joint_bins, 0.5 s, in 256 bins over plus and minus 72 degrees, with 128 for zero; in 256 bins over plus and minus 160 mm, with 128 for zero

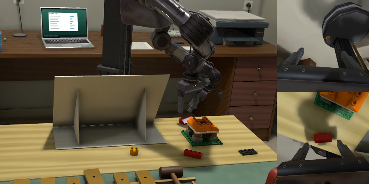R joints 67 26 -115 112 -64 -32 20, 265 -74 807, 0 0 -100, -45 -89 0, 82. L joints -12 -2 29 73 7 -91 -26, 185 350 643, -46 -19 -87, 21 -97 10, 110. Torso joints 811. Base. Camera 642 -1711 1472, -33 88 -34, 93 37 6

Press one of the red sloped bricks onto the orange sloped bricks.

123 127 125 120 136 126 120 190 128 128 128 128 128 128 128 255 128 128 128 128
